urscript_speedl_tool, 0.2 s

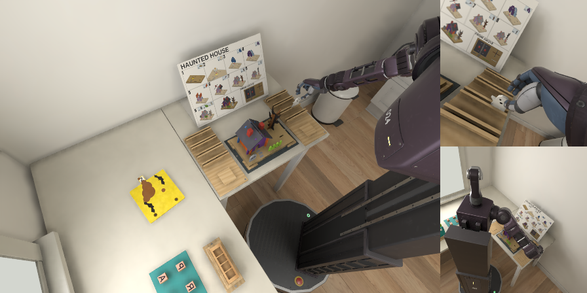R 410 835 783, -27 96 -6, -52 -9 85, 18, tips 12 25 105, 20 55 105, 5 55 105, -8 34 55, -18 33 50. Base. Camera 921, 3 86 51, 100 -3 0

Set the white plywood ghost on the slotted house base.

speedl(in_tool([0.009, -0.008, 0.066, 0.02, 0.00, 0.05]), a=5)
rq_move(224)
set_thumb([0.000, 0.016, 0.000])
set_index([0.000, -0.018, 0.000])
set_middle([0.000, -0.018, 0.000])
set_ring([0.000, 0.000, 0.000])
set_little([0.000, 0.000, 0.000])
set_base([0.000, 0.000, 0.00])
